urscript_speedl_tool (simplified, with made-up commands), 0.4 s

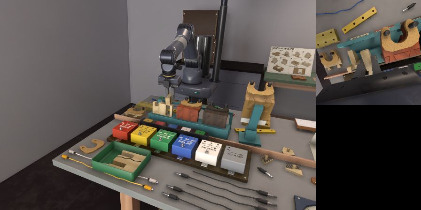R 74 405 1102, 10 98 20, 90 0 -44, 19. Base. Camera 578, 1 38 92, 100 -1 0

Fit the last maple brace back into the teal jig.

speedl(in_tool([0.015, 0.000, 0.014, -0.01, -0.19, 0.00]), a=5)
rq_move(234)
set_base([0.000, 0.000, 0.000])
